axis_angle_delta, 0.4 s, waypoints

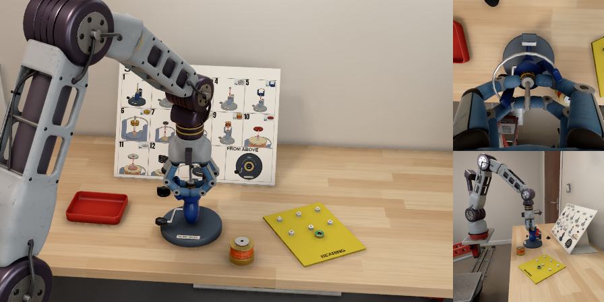R 747 -257 114, 0 1 -100, 5 -100 -1, 19, tips 18 -18 131, 18 17 131, -18 7 127, -18 -7 127. Camera -517 -414 952, 87 5 -50, 7 -100 1

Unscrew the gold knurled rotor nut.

position: 0.8 -1.4 0.0; rotation: 0.00 -0.01 1.00 53.5; gripper: 0.5; thumb: 0.1 0.2 -0.2; index: 0.0 -0.5 -0.2; middle: 0.0 0.5 0.2; ring: 0.0 -0.5 0.2
